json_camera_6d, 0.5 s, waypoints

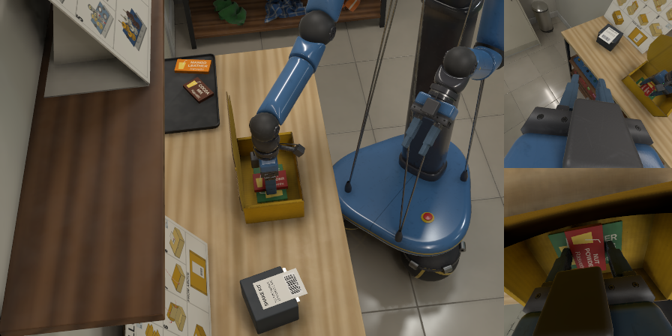R 50 33 1963, 8 62 78, -9 -77 63, 67. L 389 -51 1659, -45 89 9, -77 -44 45, 35. Base. Camera 1580, -8 -62 -78
{"right": {"position": [0.050, 0.033, 1.963], "rotation": [-0.992, 0.124, 0.005, -0.093, -0.774, 0.626], "gripper": 0.067}, "left": {"position": [0.389, -0.051, 1.659], "rotation": [-0.441, -0.133, -0.888, -0.775, -0.443, 0.451], "gripper": 0.035}, "base": [0.000, 0.000, 0.000]}

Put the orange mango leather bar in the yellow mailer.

{"right": {"position": [0.044, -0.013, 1.908], "rotation": [-0.992, 0.124, 0.006, -0.093, -0.775, 0.625], "gripper": 0.067}, "left": {"position": [0.389, -0.051, 1.659], "rotation": [-0.441, -0.133, -0.888, -0.775, -0.443, 0.451], "gripper": 0.035}, "base": [0.000, 0.000, 0.000]}
